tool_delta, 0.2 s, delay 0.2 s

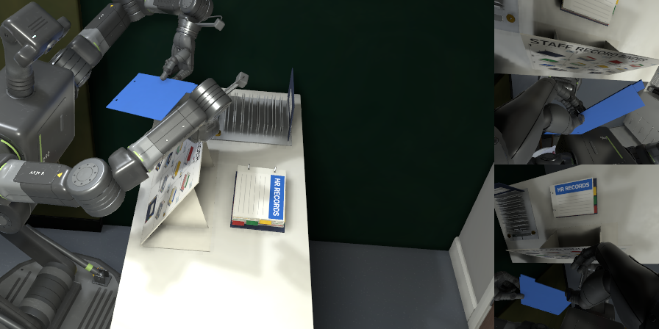R -51 1009 1253, -52 38 76, 44 88 -14, 35, tips 15 22 124, 24 72 126, 7 72 125, -10 40 66, -22 39 59. L -134 1046 1449, -59 24 -77, -30 -95 -6, 0, tips 15 -40 124, 24 -51 125, 6 -53 125, -10 -43 56, -22 -42 51. Base. Camera 1383, 6 68 73, 100 -9 0

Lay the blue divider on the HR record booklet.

R491490535493494494499t500499500m500500500r500500500l501500500 L500500499500500500500t503482493i497510495m499507497r500501501l501500500 B500500500
